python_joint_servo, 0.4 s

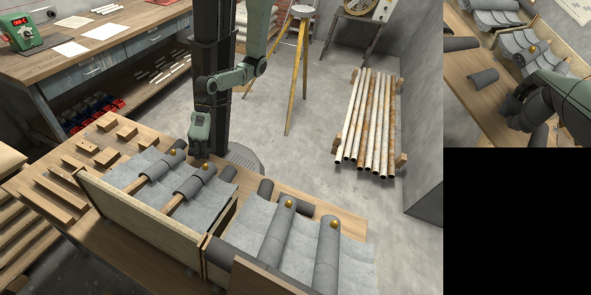R joints 94 -13 115 18 -68 -31, 122 -399 73, -2 -3 -100, 42 -91 2, 45, tips 20 23 149, 31 87 150, 8 87 150, -13 50 70. Torso joints 715. Base. Camera 557 -910 788, -38 58 -72, 81 58 3
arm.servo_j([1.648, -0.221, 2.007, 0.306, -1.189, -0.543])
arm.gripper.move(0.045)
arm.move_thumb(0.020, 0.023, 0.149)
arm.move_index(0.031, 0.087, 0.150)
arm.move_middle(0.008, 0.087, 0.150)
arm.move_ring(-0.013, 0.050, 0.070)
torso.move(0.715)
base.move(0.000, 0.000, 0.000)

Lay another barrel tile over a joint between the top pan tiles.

arm.servo_j([1.718, -0.090, 2.142, 0.467, -1.509, -0.805])
arm.gripper.move(0.031)
arm.move_thumb(0.020, 0.041, 0.145)
arm.move_index(0.030, 0.078, 0.149)
arm.move_middle(0.008, 0.078, 0.147)
arm.move_ring(-0.013, 0.051, 0.068)
